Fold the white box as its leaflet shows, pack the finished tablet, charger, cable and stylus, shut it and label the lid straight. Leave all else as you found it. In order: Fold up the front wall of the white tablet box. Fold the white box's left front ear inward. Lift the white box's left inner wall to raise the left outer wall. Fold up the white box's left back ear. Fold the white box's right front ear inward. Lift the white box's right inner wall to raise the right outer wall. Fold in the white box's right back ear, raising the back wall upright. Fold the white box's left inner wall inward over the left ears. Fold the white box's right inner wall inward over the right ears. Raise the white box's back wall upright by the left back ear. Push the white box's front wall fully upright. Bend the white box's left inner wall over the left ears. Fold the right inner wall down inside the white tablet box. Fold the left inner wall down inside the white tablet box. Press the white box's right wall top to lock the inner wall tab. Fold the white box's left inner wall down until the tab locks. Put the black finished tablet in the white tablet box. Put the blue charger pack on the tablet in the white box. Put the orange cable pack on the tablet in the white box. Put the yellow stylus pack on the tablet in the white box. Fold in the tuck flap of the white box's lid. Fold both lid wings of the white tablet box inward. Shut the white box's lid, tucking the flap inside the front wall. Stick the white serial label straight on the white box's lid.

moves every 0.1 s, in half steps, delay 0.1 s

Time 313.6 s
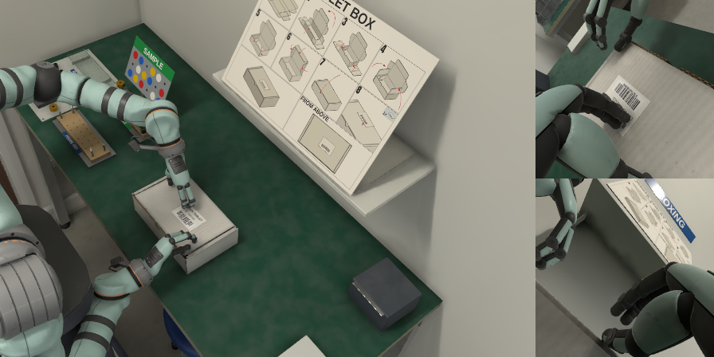C550 R472784435571547553537412528014t512526604i518553606m504553605e425771333 L463785472496600507442492581064t513501605i518426605m504422605e384729506

L532506464
L530506465i500492500m499498501
Rt500486502 L527506467i500491499
L524508470
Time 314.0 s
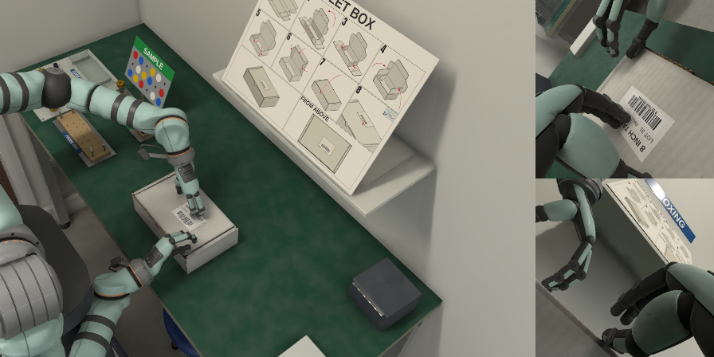C550 R472784435571547553537412528014t512526604i518553606m504553605e425771333 L470785465496600506442492581065t513501605i518423606m503421605e391729501

Rt501486502 L516508481
L506506491
Li500498499m500493501
hold
